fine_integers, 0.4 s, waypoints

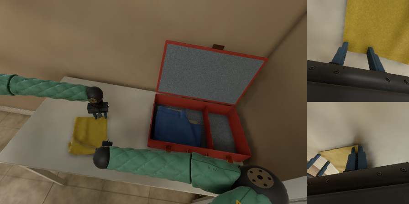R 573 -62 28, 35 33 -88, -89 -17 -42, 3. L 758 74 22, 0 0 -100, -46 89 0, 46. Base. Camera 357 -304 799, 64 10 -76, 30 -95 12
57266,-6160,2770,-20858,16257,-1107,314,75807,7445,2229,7384,-30528,-4,4646,0,0,0

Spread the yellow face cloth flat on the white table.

57285,-6147,2764,-20856,16251,-1124,347,75808,7376,1748,7386,-30529,-2,4646,0,1,-2
